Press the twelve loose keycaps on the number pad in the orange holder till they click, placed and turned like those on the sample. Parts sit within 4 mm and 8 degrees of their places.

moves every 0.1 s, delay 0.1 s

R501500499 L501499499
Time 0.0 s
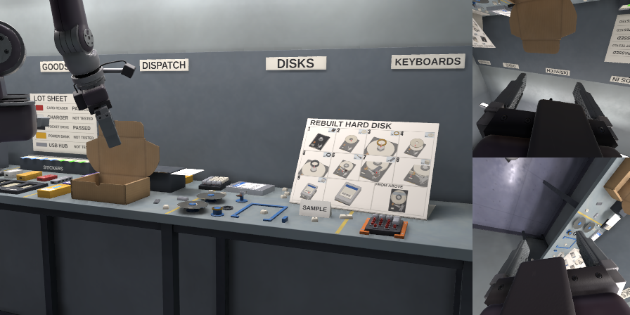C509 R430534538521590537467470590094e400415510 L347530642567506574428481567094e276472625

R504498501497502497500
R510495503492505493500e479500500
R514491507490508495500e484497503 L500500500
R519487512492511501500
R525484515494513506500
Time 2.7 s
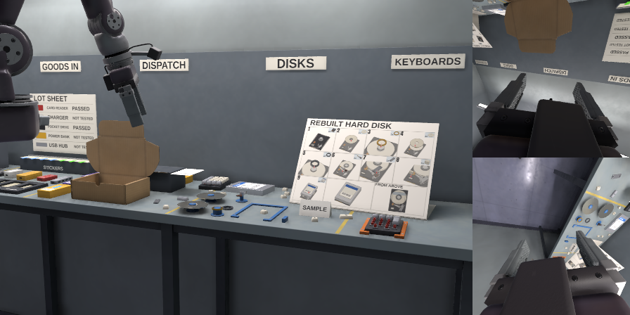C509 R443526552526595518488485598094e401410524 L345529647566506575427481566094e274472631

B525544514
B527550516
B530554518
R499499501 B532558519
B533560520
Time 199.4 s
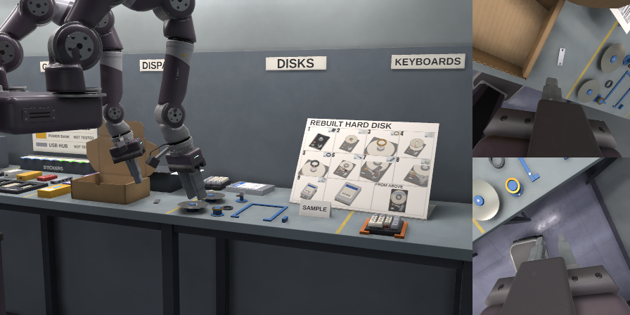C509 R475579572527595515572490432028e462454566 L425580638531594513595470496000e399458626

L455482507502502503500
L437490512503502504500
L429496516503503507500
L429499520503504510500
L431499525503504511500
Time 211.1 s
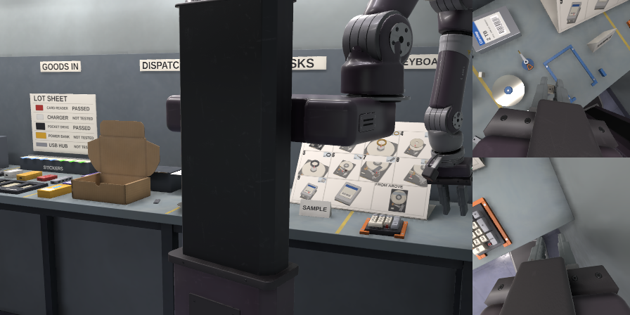C509 R630579536525595517579490439028e617454528 L499569630551583523540500409017e477458592

hold
hold
hold
Re499500500 L513499490500506500500e505497503
L528499479500513500500
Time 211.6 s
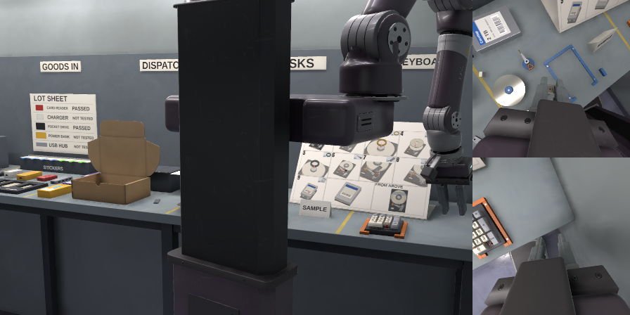C509 R630579536525595517579490439028e617454528 L499569629551583522540500408017e477458592

L549500465500521500500
L566503454500527499500
L578509445500532499500
L583517440500535499500
L579527443500535499500e564522509
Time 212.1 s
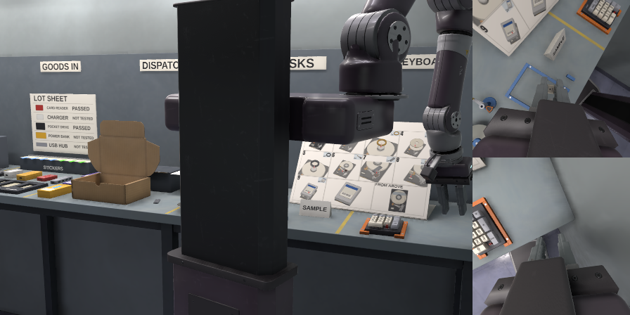C509 R630579536525595517579490439028e617454528 L532572608554584497494500400017e494458591

L567533450499531499500
L553536460499526499500
L539533470500521498500
L526527478500512499500
L516519487500504499500
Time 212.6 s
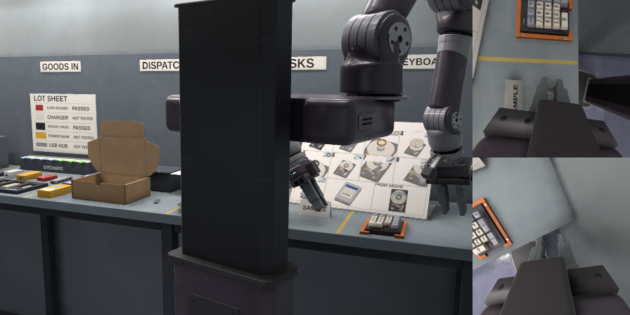C509 R630579536525595517579490439028e617454528 L562590587547583471448499415017e523474591

L507510494
hold
hold
hold
hold
hold
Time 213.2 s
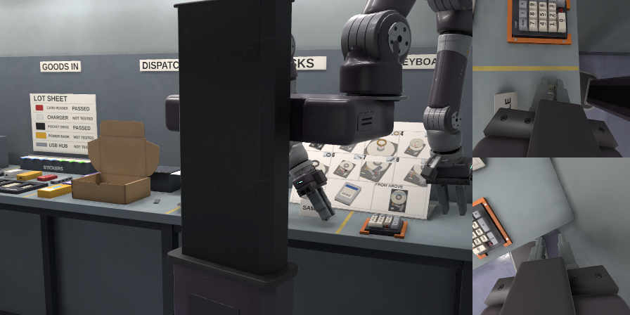C509 R630579536525595517579490439028e617454528 L565594584547583470447500415017e526479589

L500501500
L500503500
L499504500
L498504500
L499504500
L499504499
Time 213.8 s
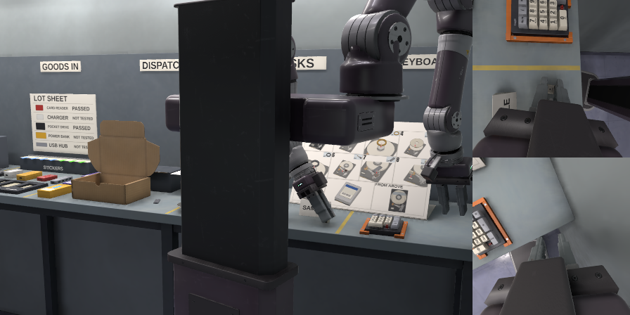C509 R630579536525595517579490439028e617454528 L565596585547583470447499415017e526481590

L499504499
L499504500
L499504500
L499499500
hold
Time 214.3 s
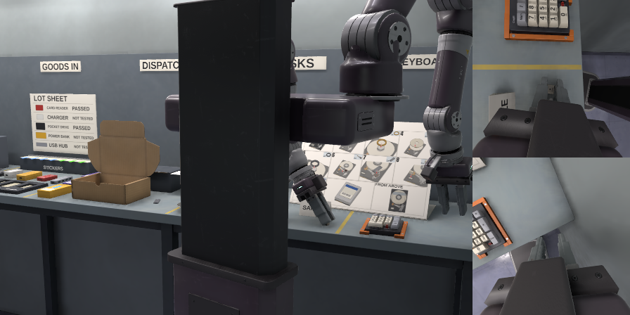C509 R630579535525595517579490439028e617454528 L565597585548583470447500415017e526483590

hold
hold
hold
hold
L500499499500500500510
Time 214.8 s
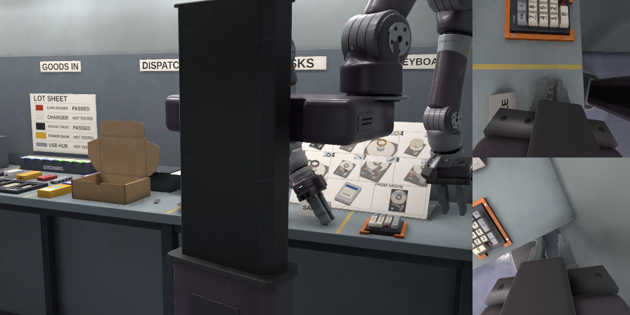C509 R630579536525595517579490439028e617454528 L565597585547583470447500415017e526483590

L500500500500500500508
L499500500
hold
L499498500
L499496500
L499493499502500502500
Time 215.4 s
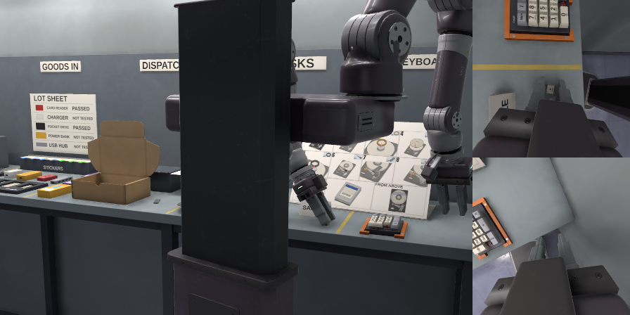C509 R630579536525595517579490439028e617454528 L565597585547583470447500415025e527483590

L499490499505500507503
L498491500508500513500
L497494500511501519500
L496497501514501523500
L495500503514500523500
